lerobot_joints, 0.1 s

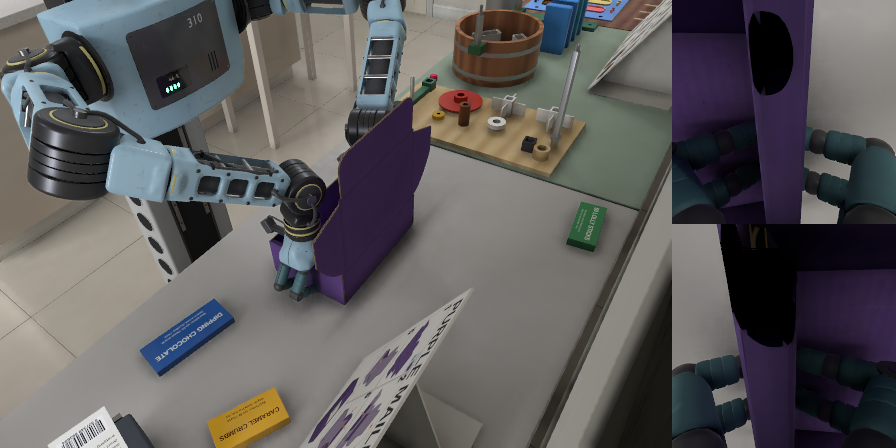R joints 98 25 -123 94 93 -64 -24, 462 -118 796, 1 -9 -100, -3 100 -9, 7, tips 19 -9 107, 19 14 106, -19 14 105, -19 -8 106. L joints 94 25 -118 93 -91 73 159, 461 129 799, 0 18 -98, -1 98 18, 12, tips 19 5 106, 19 -24 109, -19 -23 109, -19 5 107. Torso joints 658. Base. Camera 903 -520 1486, -49 55 -67, 79 61 -8
{"right_j1.pos": 97.8, "right_j2.pos": 24.6, "right_j3.pos": -123.4, "right_j4.pos": 94.4, "right_j5.pos": 92.9, "right_j6.pos": -64.0, "right_j7.pos": -24.2, "right_grip.pos": 6, "right_thumb_x.pos": 18.6, "right_thumb_y.pos": -8.9, "right_thumb_z.pos": 107.3, "right_index_x.pos": 18.6, "right_index_y.pos": 13.9, "right_index_z.pos": 105.8, "right_middle_x.pos": -18.6, "right_middle_y.pos": 13.5, "right_middle_z.pos": 104.9, "right_ring_x.pos": -18.6, "right_ring_y.pos": -8.4, "right_ring_z.pos": 106.4, "left_j1.pos": 94.1, "left_j2.pos": 24.8, "left_j3.pos": -118.5, "left_j4.pos": 93.1, "left_j5.pos": -91.4, "left_j6.pos": 72.6, "left_j7.pos": 159.0, "left_grip.pos": 11, "left_thumb_x.pos": 18.7, "left_thumb_y.pos": 4.9, "left_thumb_z.pos": 106.3, "left_index_x.pos": 18.6, "left_index_y.pos": -23.7, "left_index_z.pos": 108.7, "left_middle_x.pos": -18.6, "left_middle_y.pos": -23.2, "left_middle_z.pos": 108.8, "left_ring_x.pos": -18.6, "left_ring_y.pos": 4.9, "left_ring_z.pos": 106.7, "t1.pos": 658.2, "forward.pos": 0.0, "left.pos": 0.0, "turn_left.pos": 0.0}

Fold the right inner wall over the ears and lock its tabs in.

{"right_j1.pos": 96.2, "right_j2.pos": 21.4, "right_j3.pos": -124.7, "right_j4.pos": 91.4, "right_j5.pos": 92.3, "right_j6.pos": -65.4, "right_j7.pos": -23.4, "right_grip.pos": 6, "right_thumb_x.pos": 18.6, "right_thumb_y.pos": -8.3, "right_thumb_z.pos": 107.3, "right_index_x.pos": 18.6, "right_index_y.pos": 14.0, "right_index_z.pos": 107.0, "right_middle_x.pos": -18.6, "right_middle_y.pos": 13.1, "right_middle_z.pos": 106.9, "right_ring_x.pos": -18.6, "right_ring_y.pos": -8.4, "right_ring_z.pos": 106.9, "left_j1.pos": 93.7, "left_j2.pos": 23.6, "left_j3.pos": -118.8, "left_j4.pos": 91.7, "left_j5.pos": -91.4, "left_j6.pos": 73.1, "left_j7.pos": 159.0, "left_grip.pos": 14, "left_thumb_x.pos": 18.7, "left_thumb_y.pos": 5.0, "left_thumb_z.pos": 106.2, "left_index_x.pos": 18.6, "left_index_y.pos": -26.9, "left_index_z.pos": 111.6, "left_middle_x.pos": -18.6, "left_middle_y.pos": -25.1, "left_middle_z.pos": 110.6, "left_ring_x.pos": -18.6, "left_ring_y.pos": 5.0, "left_ring_z.pos": 106.7, "t1.pos": 656.6, "forward.pos": 0.1, "left.pos": -0.1, "turn_left.pos": 0.0}
